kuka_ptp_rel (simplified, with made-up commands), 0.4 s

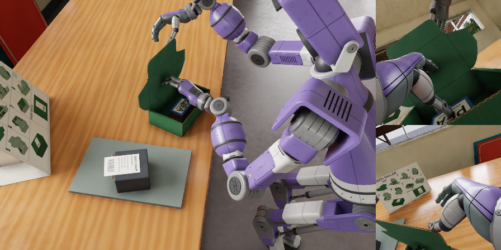R joints 90 13 -10 72 53 -77 33, 703 -79 1017, 0 77 -64, 100 -1 0, 46, tips 15 16 125, 21 78 125, 4 77 126, -12 78 122. L joints 51 13 -45 106 -40 -48 58, 598 -8 845, 73 -11 -67, -66 9 -74, 96, tips 15 6 124, 21 -105 124, 4 -106 126, -12 -107 122. Torso joints 351. Base. Camera 89 860 1737, 32 -61 -73, -88 -48 2

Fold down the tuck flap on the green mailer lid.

R: PTP_REL {A1 -4.81, A2 1.44, A3 0.67, A4 9.89, A5 -0.12, A6 -2.83, A7 4.28}
R: GRIP(45.9)
L: SET_thumb({thumb_x -0.8, thumb_y 3.9, thumb_z -1.8})
